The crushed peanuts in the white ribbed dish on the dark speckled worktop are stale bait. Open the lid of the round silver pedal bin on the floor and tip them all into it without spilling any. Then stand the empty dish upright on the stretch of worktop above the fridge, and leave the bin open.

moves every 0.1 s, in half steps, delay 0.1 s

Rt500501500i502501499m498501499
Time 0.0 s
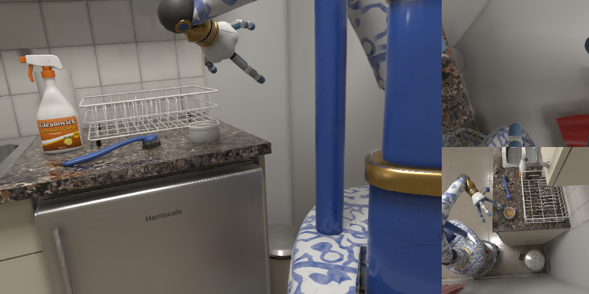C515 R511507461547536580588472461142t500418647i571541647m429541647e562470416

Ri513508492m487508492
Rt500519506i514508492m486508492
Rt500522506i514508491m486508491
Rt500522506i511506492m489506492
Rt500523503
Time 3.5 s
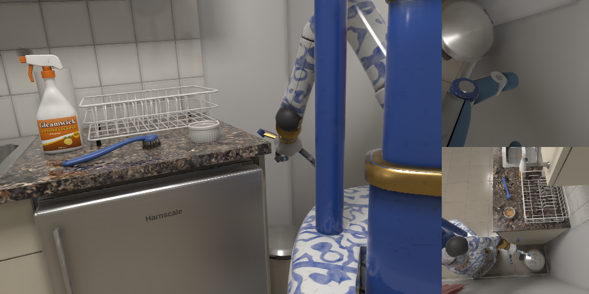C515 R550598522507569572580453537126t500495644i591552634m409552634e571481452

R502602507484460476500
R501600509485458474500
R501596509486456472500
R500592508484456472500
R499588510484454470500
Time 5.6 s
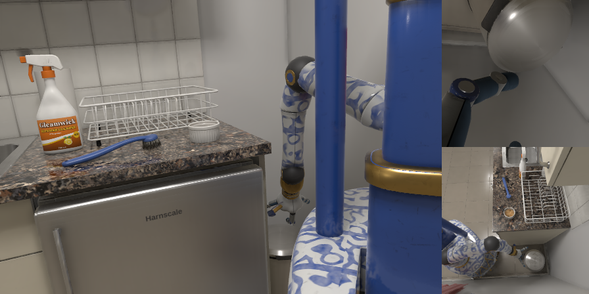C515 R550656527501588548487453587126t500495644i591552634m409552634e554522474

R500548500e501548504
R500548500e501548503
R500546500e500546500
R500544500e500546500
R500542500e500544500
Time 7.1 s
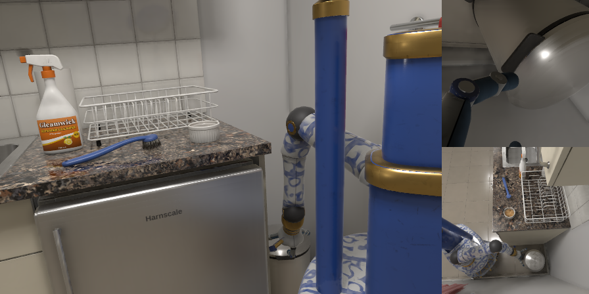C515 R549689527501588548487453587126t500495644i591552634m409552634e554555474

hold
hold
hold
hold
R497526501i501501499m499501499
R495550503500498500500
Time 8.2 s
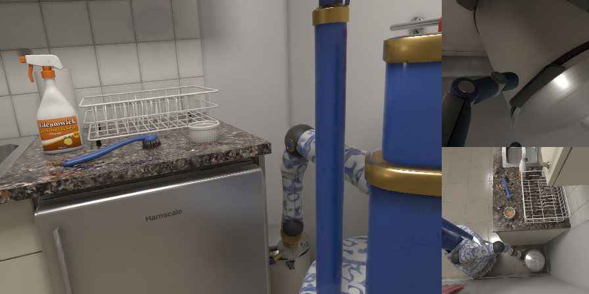C515 R548703529500588548485453587128t500495644i591553633m409553633e553569477

R499502529
R500490525
R501478517
R500470508
R501462504
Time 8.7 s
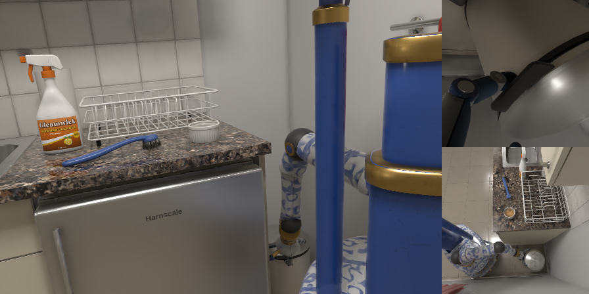C515 R548701535500588547485453587128t500494645i591553633m409553633e553568477

R501450504
R500438508
R498424518496500499500
R499414531492500500500
R498408546492500500500
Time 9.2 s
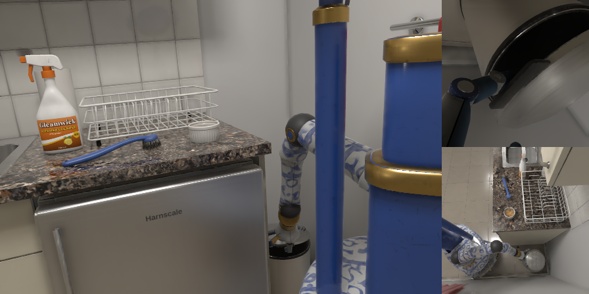C515 R548685538500589546485454588129t500494645i591553633m409553633e553554473

R501410559
R499416569503500499500
R500422573506500500500t500503499
R498434573512500502500
R500442573518500503500
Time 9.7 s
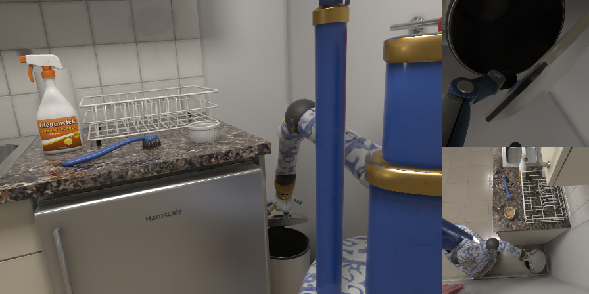C515 R547662555500589546485454588129t500494645i591553633m409553633e553547470

R500448573521500507500
R501452571523500507500t500500499
R501456571523498507500t500499500
R502460574523498507500
R501466578522498509500t500501499
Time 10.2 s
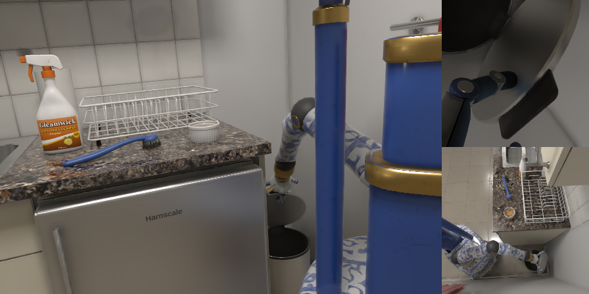C515 R547648577494577564487436576129t500493645i591553633m409553633e559549474

R500472580520498508500t500502499
R502482574515498507500t500503499
R499486569511498505500t500503499
R501492557507498504500
R501496542506500502500
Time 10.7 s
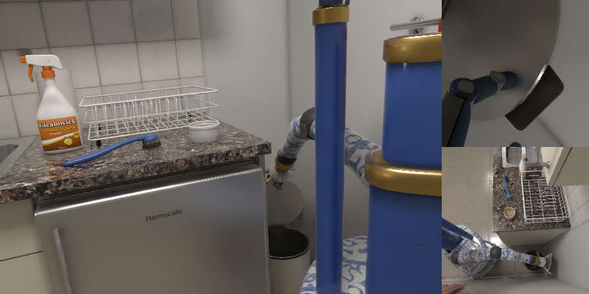C515 R547643595490569572490428568128t500495644i591553633m409553633e565559481

R501498523504500501500t500499500
R498500508t500499500
hold
Rt500500499
Rt500495501i492495506m508495506
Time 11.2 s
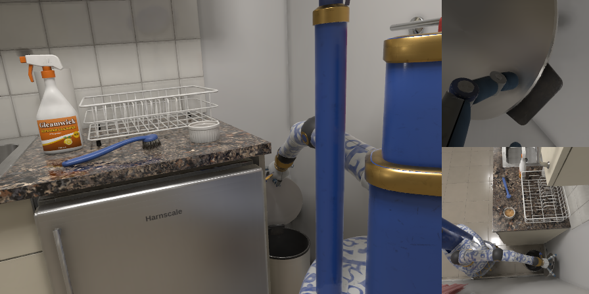C515 R547643599489568573490426567128t500495644i591553633m409553633e566563482

R500486479498500499500t500465504i455474514m545474514
R498468451495502496500t500457503i461477513m539477513
R497446428489502495500t500458502i476486506m524486506
R499432416483502495500t500469499i496497500m504497500
R501422410479502493500
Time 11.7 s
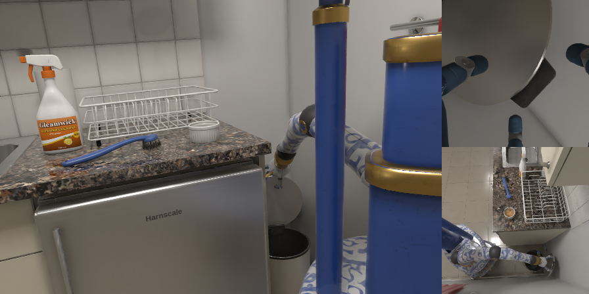C515 R547635588491571570489430570101t500450648i554531647m446531647e562545473

R498414411475500492500
R498410420473498494500
R496408425471496493500e491442441
R496406425471494493500e496450444
R496402425473492494500
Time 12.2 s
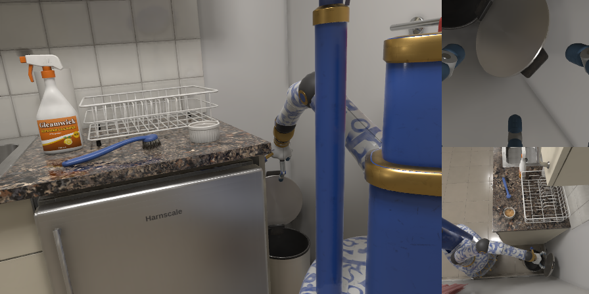C515 R546612566495585552484448584111t500436647i555531647m445531647e560526457

R499402424475490494500
R497402424478486495500
R497398422482484497500
R496396419486482498500
R495396417492484500500
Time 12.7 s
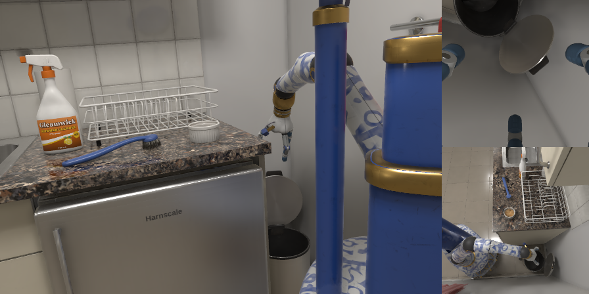C515 R545586545493593535472464589111t500436647i555531647m445531647e567513442

R491398415497484501500
R483400413501482503500
R475406413501480503500
R464412413501478503500
R452418414501476504500
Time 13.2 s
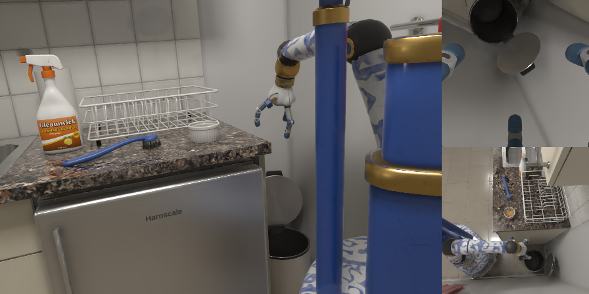C515 R541560522486593534458463583111t500436647i555531647m445531647e579502423

R439424414499474502500
R429434417498472499500
R416444419498472499500
R411454424496472501500
R403464428494472498500
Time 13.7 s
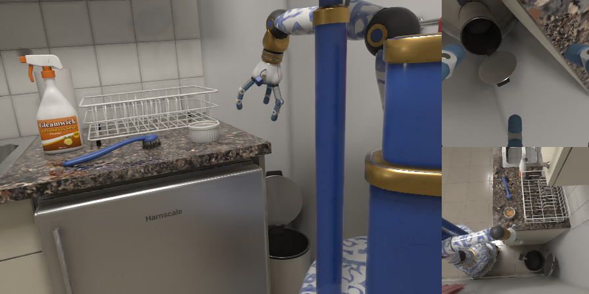C515 R522542500477593530440462570111t500436647i555531647m445531647e582501416

R398472431496472499500
R397476434496474499500e448512507
R400478439496476499500
R411484449498480499500
R433488460499484502500
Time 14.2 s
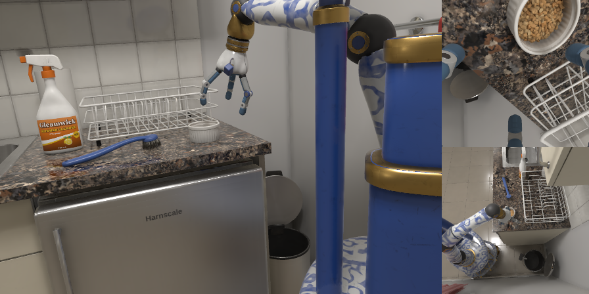C515 R495535482473594520424466555111t500436647i555531647m445531647e569504419

R460492475499490502500
R484496491
hold
hold
hold
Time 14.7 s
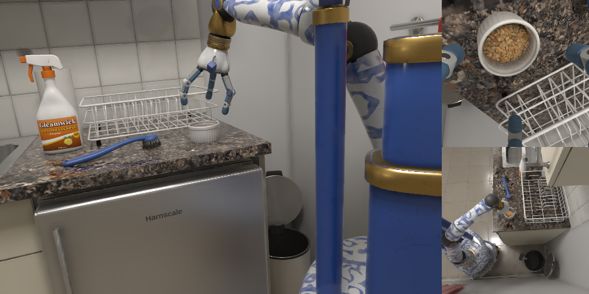C515 R487534478471594519421466551111t500436647i555531647m445531647e565505420

hold
hold
hold
R493522502t500502500i498499500m502499500
R486544504500498500500t500506500i496498500m504498500
R487554502t500502500i499500500m501500500
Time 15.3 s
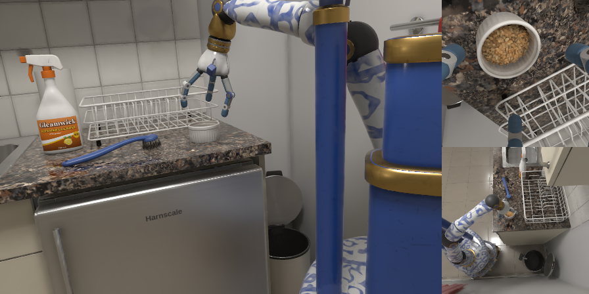C515 R486539478471594518421466550107t500438647i554531647m446531647e566505419

R494552500t500503500i497499500m503499500
R498546499t500498500i500501500m500501500
R498538499
R500530500
R500524500i501500500m499500500
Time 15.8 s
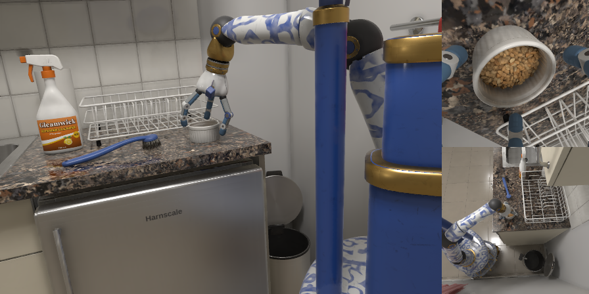C515 R485550478471594518421466550106t500439647i552531647m448531647e568504418

R502514501
hold
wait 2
Rt500503500i498499500m502499500
Rt500506500i496498500m504498500
Rt500505500
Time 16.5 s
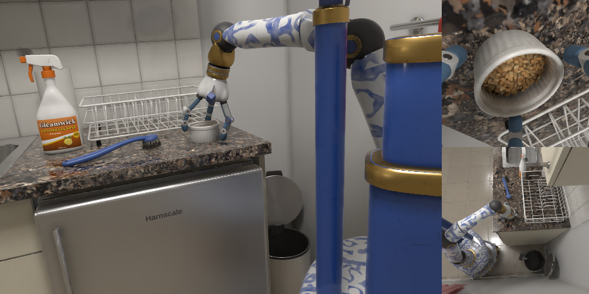C515 R485552478471594518421466550102t500441647i552530647m448530647e568504418

Ri496498500m504498500
Rt500501500i496498500m504498500
Rt500501500i496498500m504498500
Rt500502500i500500499m504498500
R500500500t500503500i501500500m504498500
Rt500503500m504497500
Rt500503500m504497500
Rt500503500m504497500
Rt500503500m500500499
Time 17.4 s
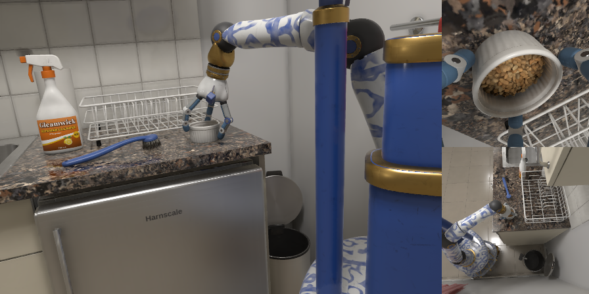C515 R485552478471594518421466550089t500448647i549528647m457525647e568504418

Rt500502500i497498500m503498500
Rt500508499i488494499m511493498
Rt500514498i481489498m519489496
Rt500517497i479488497m522487495
Rt500516498
Rm521488496
hold
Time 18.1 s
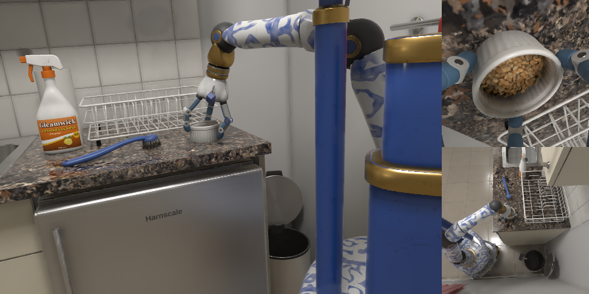C515 R485552478471594518420466550084t500450646i546526646m459524646e568504418

hold
R501474498
R506446502
R529426513
R557422526500504500500
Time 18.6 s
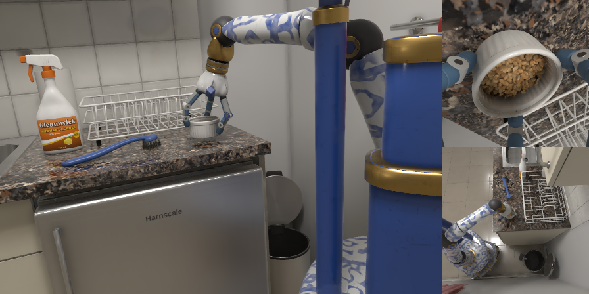C515 R486545479471594518420466550084t500450646i546526646m459524646e568504419

R585450535500510500500i480491498m520488496
R606486543500516500500
R618506551500520500500
R618512551500524500500
R612516550500526500500
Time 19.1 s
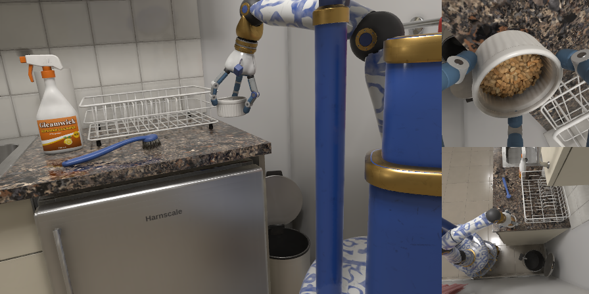C515 R512538490473594522428466560084t500450646i546526647m459523646e581501416

R612520552501526498500
R607530554501528498500
R600540556501528498500
R588556561500528500500
R577572564500526500500
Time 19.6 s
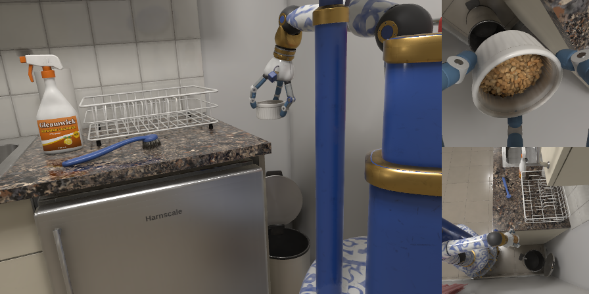C515 R540546505479594528445465576084t500450646i546526647m458523646e588500415

R559588565501522498500
R540598565501518498500
R522608563500516500500e454514546
R509612559500514500500
R497616558501510498500
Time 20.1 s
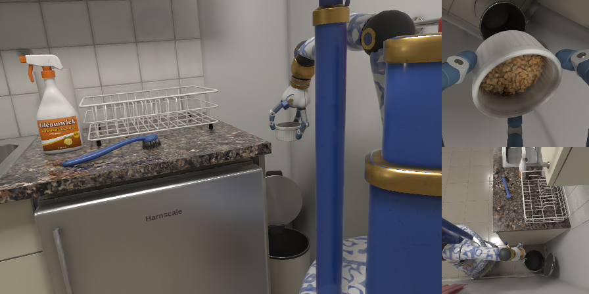C515 R553572522485594530459466585084t500450646i545526647m458523646e579503426

R491618556503510499500
R487620555502510501500
R488618553502510501500
R487618555500512500500
R485618554500514500500
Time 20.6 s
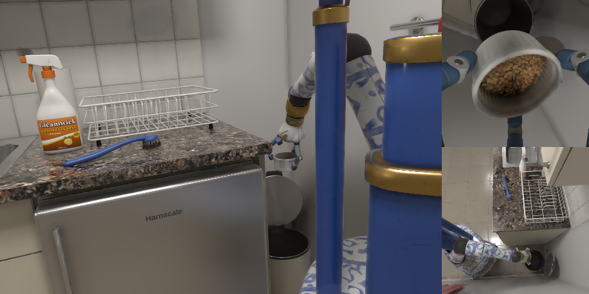C515 R551604537488594532467466588084t500450646i545526647m458523646e567514445

R486614552502514501500e455568570
R485608548502512501500
R487590540502510501500
R490566531502508501500
R493534515
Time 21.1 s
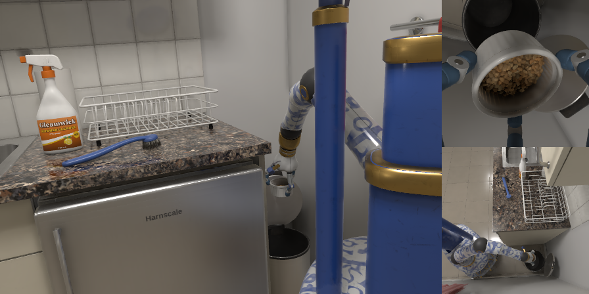C515 R549632549492594533478466591084t500450646i545526647m458523646e559530461

hold
hold
hold
hold
Ri481489497m521489495
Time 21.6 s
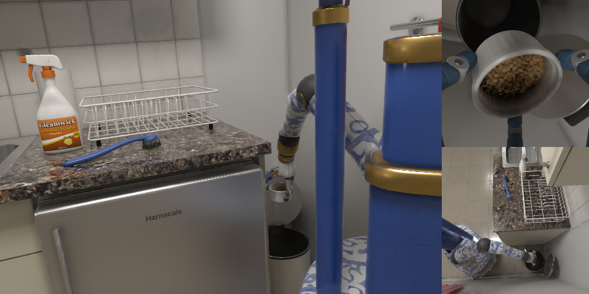C515 R548635551492594533478466591084t500450646i545526647m458523646e559531461

R498498499
hold
hold
hold
R500500500497520510500
R500506500494540519500
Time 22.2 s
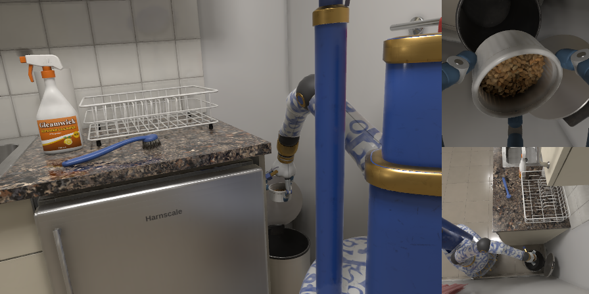C515 R547635551492594533480466592084t500450646i546526647m459524646e559532461

R499518504491556529500
R498530508489566534500
R493542510489570536500
R488548511487570536500
R487552515487568536500
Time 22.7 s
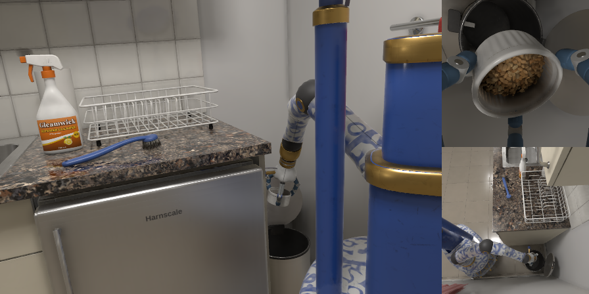C515 R546643552483593532542478588084t500450646i546526647m459524646e559538467

R483552520487566536500
R482550524486566538500e501546530
R482546526488564538500
R483544528488564538500i480491497
R484540533486562539500
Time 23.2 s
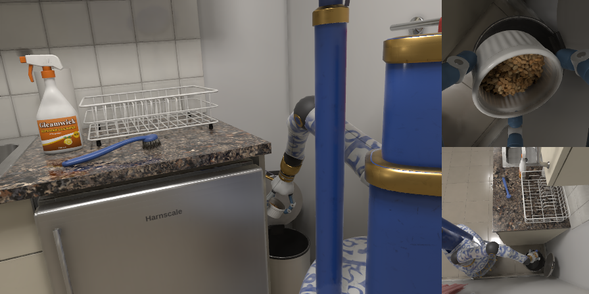C515 R541657558472590533588510547084t500450646i546526647m459524646e560550475

R485536535484560543500
R491532537486558544500
R494528538488556546500
R499524535489552549500
R507516531493546550500e557530526
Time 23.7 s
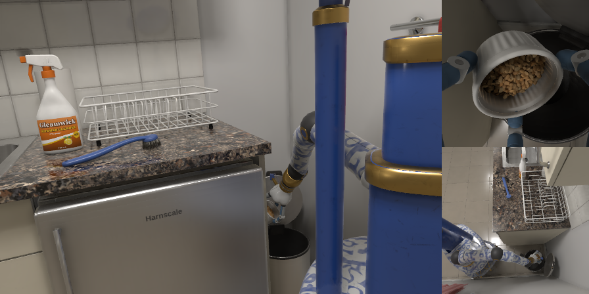C515 R537667568457581541586550492084t500450647i545527647m458524646e569562483

R511510526497540551500e560528523
R514504515503530549500
R517498505509520545500
R519494500514514542500
R516496497517510539500
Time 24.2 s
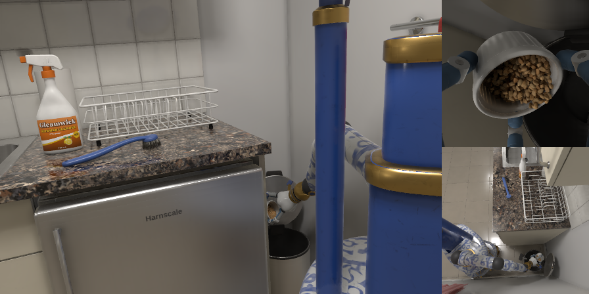C515 R540668573439555557547583471084t500450647i545527647m458524646e585568488

R516496495521506534500
R513496492524504531500
R514498490527504529500
R514502488527502529500
R512502489527502527500
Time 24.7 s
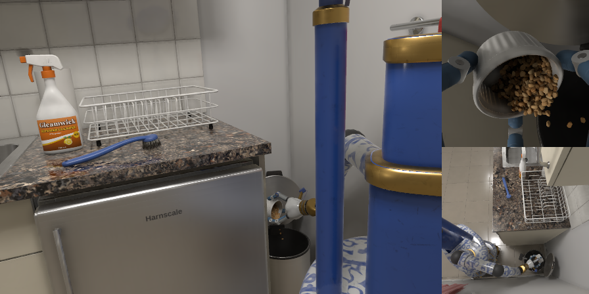C515 R544667571431525568522597487084t500451647i545527647m458524646e595581489

R512502489528504525500e519574500
R510504488530504526500e514580494
R510506488529504528500e510588488
R509508490527504527500
R509506490525506527500
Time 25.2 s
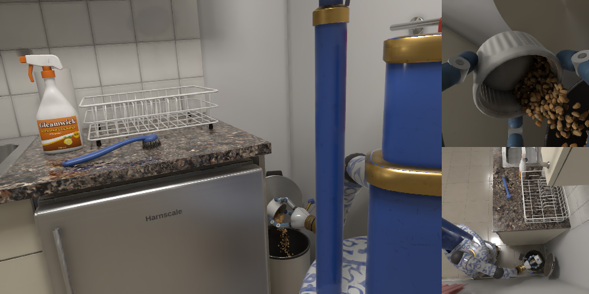C515 R546667568431490572498599512084t500451647i545527647m458524646e598602487

R509506490522506524500t499514498i481488497m521488496
R506506494517504520500
R503504497509502511500
hold
hold
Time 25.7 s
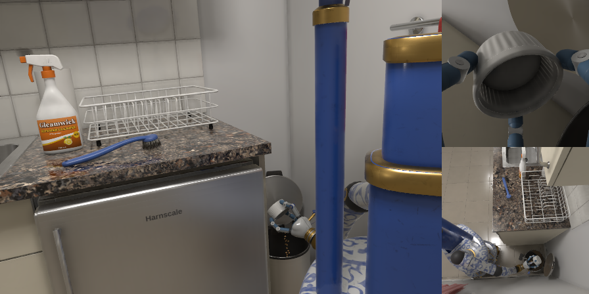C515 R548668566437468571483595527084t500451647i546526647m459524646e598617483

hold
R490476499502498488500
R479452500505494472500
R470428501506488460500
R466416502508484454500e482356526
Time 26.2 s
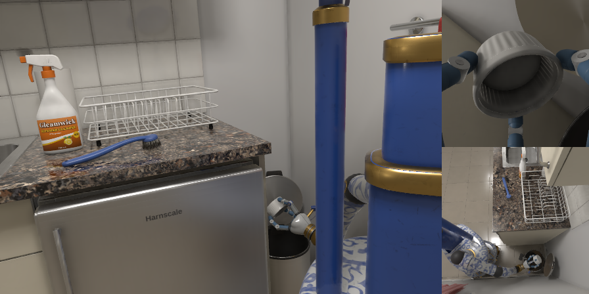C515 R545662566431476569494596528084t500451647i546526647m459524646e598601488

R465406499511482451500
R463404499514480450500
R466402494515478452500
R472400489515476452500e462368475
R481402481517476453500t499514498i481490497m521487496e461376465
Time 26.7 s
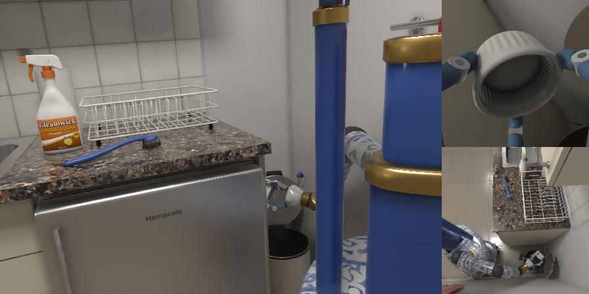C515 R536638565416503554530586541084t500451647i546526647m459524646e590563487

R487400475519476452500e466380456
R495404469521476452500e470386447
R501406463521476452500
R507410458523474453500
R512414454523474453500
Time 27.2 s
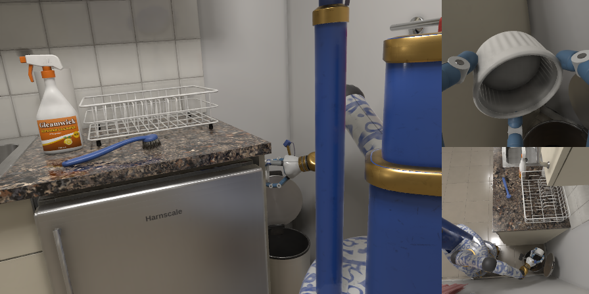C515 R534614557414534539551557564084t500450647i545527647m458524646e582534472

R517420453524472451500
R519420452524472451500
R519422452526470450500
R519422452526468450500
R519424452524468449500e488452423
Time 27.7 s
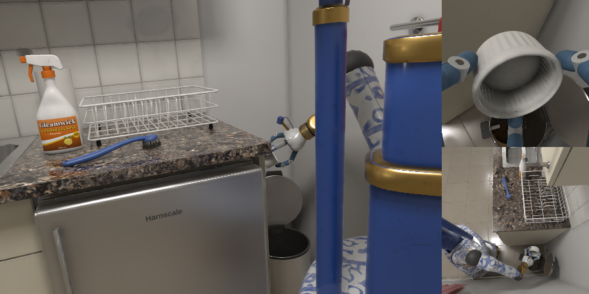C515 R539594544428562530549515586084t500450647i545527647m458524646e580514451

R517424451524468451500t499514498i482489497m523489495
R515426450523466453500
R518424449524464451500
R518422449524464451500
R514420448523466453500
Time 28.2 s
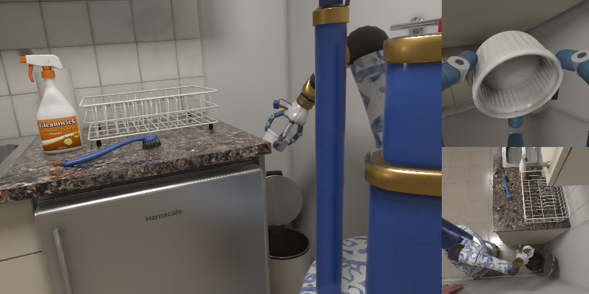C515 R545574531452583528518478596084t500450647i546526646m459524646e581504431

R509422444521464454500
R501420437520462456500
R487418433519462460500
R470420428515462465500
R449426423513462473500
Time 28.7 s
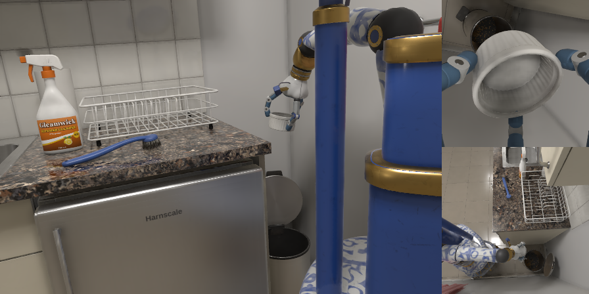C515 R546553515476591534475461588084t500450647i546526646m459524646e588500415

R430434424508464482500t499515498i482491497m522487495
R411448428503466490500
R397462434499468496500
R389476440496468499500
R383484445496468499500
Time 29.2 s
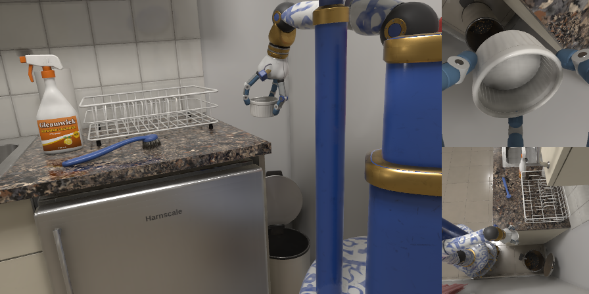C515 R524539496477592531444461573084t500450647i546526646m459524646e586500413

R380490448496470499500
R380492448497470497500
R381492450497472497500e421522524
R381498450496474499500
R397524455497478501500
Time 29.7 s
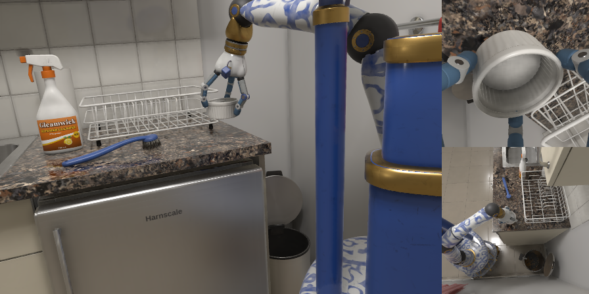C515 R489537480473594520424466555084t500450647i546526646m459524646e567505420

R424550468499484502500
R456558480499490502500
R482554492
R500538500
R502526501
